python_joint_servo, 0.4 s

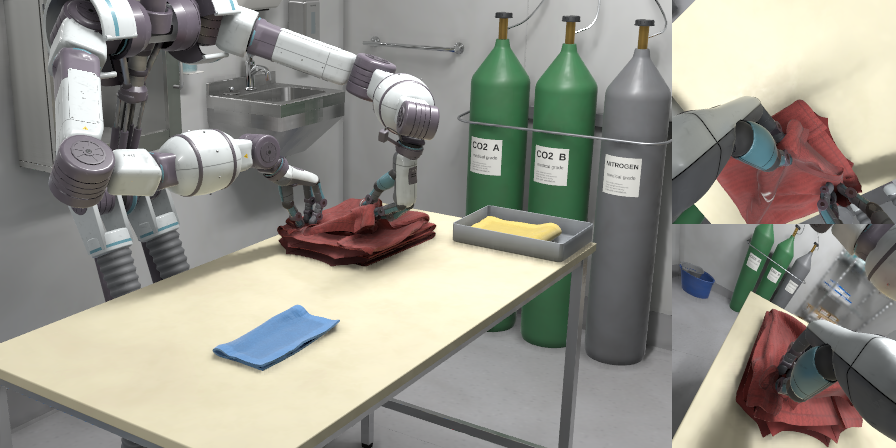R joints 67 40 -83 122 49 -43 8, 467 92 74, 5 16 -99, 26 95 17, 6, tips 21 45 153, 30 71 155, 6 71 155. L joints 84 33 -77 81 84 -99 47, 645 125 126, -81 1 -58, -58 0 81, 0, tips 21 -49 154, 31 -67 156, 6 -65 155. Torso joints 526. Base. Camera 1875 -1728 764, -56 78 -29, 81 58 0
right.servo_j([1.175, 0.694, -1.453, 2.129, 0.854, -0.756, 0.148])
right.gripper.move(0.006)
right.move_thumb(0.021, 0.045, 0.153)
right.move_index(0.030, 0.071, 0.155)
right.move_middle(0.006, 0.071, 0.155)
left.servo_j([1.459, 0.572, -1.350, 1.412, 1.466, -1.730, 0.816])
left.gripper.move(0.000)
left.move_thumb(0.021, -0.049, 0.154)
left.move_index(0.031, -0.067, 0.156)
left.move_middle(0.006, -0.065, 0.155)
torso.move(0.526)
base.move(0.000, 0.000, 0.000)

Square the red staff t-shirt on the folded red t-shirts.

right.servo_j([1.172, 0.715, -1.454, 2.142, 0.859, -0.749, 0.140])
right.move_index(0.029, 0.070, 0.154)
left.servo_j([1.457, 0.563, -1.350, 1.406, 1.463, -1.728, 0.818])
left.move_thumb(0.023, -0.070, 0.147)
left.move_index(0.029, -0.051, 0.150)
left.move_middle(0.007, -0.059, 0.152)
